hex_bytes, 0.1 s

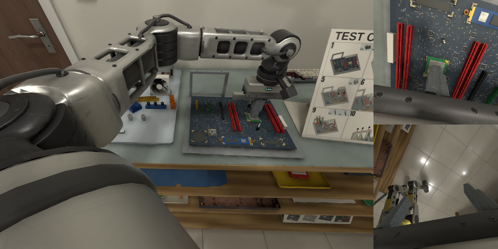R 515 100 -196, 0 100 0, 69 0 -72, 110. L 225 335 393, 0 100 0, -100 0 6, 0. Base. Head 46 45. Camera 372, 0 70 71, 100 0 0

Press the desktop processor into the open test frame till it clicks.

8008008008008008000008017FF864800800800FFF800800800800800
